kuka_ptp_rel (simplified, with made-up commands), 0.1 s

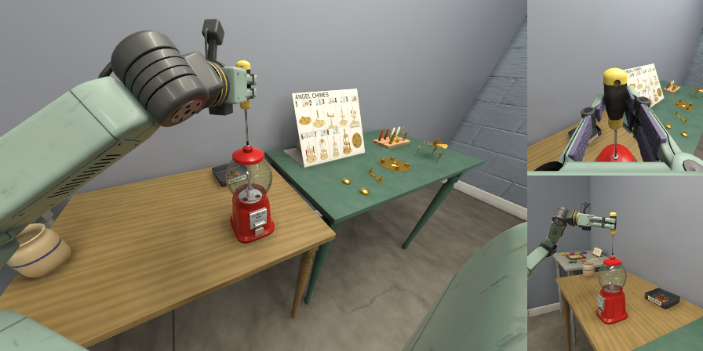R joints -45 104 40 124 107 59 -51, 632 -259 473, 67 -74 -11, -74 -67 -1, 31. Torso joints 618. Base. Camera 230 -49 522, 70 -46 -55, -55 -83 0

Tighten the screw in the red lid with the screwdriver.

PTP_REL {A1 0.77, A2 -2.30, A3 -0.36, A4 -2.06, A5 -5.39, A6 -1.53, A7 7.05}
GRIP(18.8)
